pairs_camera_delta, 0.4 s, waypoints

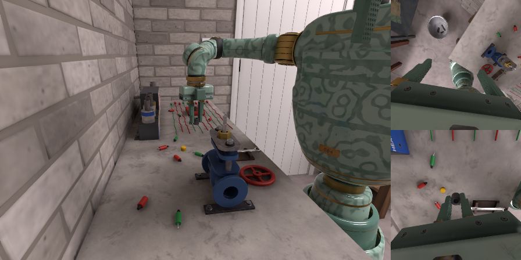R 2 -40 739, 0 94 34, 93 -12 35, 21. L 198 -82 156, 0 94 35, -48 -31 82, 110. Base. Camera 334, 0 -94 -35

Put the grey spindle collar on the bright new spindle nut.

R: position x=+11 y=-67 z=-71 rotation rx=+0.3 ry=-22.7 rz=-8.5 grip=-10 | L: position x=+0 y=+0 z=+0 | base forward=+0 left=+0 turn_left=+0.0
